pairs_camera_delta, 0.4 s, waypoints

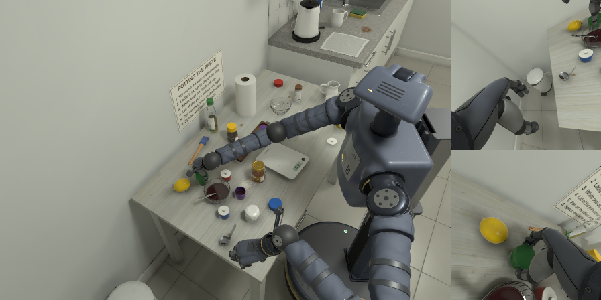R -113 122 1477, 7 68 73, -57 -58 59, 49, tips 14 14 124, 24 78 125, 7 79 125, -10 43 56, -22 42 51. L 80 358 1036, 8 67 74, 99 5 -15, 66, tips 15 -6 125, 24 -88 126, 7 -87 125, -10 -40 66, -21 -40 59. Base. Camera 1957, -7 -68 -73

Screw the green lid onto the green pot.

R: position x=+1 y=-6 z=-7 rotation rx=+0.0 ry=+0.3 rz=-0.3 grip=-15 thumb thumb_x=+6 thumb_y=+36 thumb_z=-10 index index_x=-1 index_y=-19 index_z=-4 middle middle_x=-1 middle_y=-19 middle_z=-6 ring ring_x=+0 ring_y=+0 ring_z=+0 little little_x=+0 little_y=+0 little_z=+0 | L: position x=+13 y=-22 z=-1 rotation rx=+9.3 ry=+2.5 rz=+0.6 grip=+4 thumb thumb_x=+0 thumb_y=+2 thumb_z=+0 index index_x=-1 index_y=-2 index_z=+0 middle middle_x=+0 middle_y=-2 middle_z=+0 ring ring_x=+0 ring_y=+0 ring_z=+0 little little_x=-1 little_y=+0 little_z=-1 | base forward=+0 left=+0 turn_left=-0.1
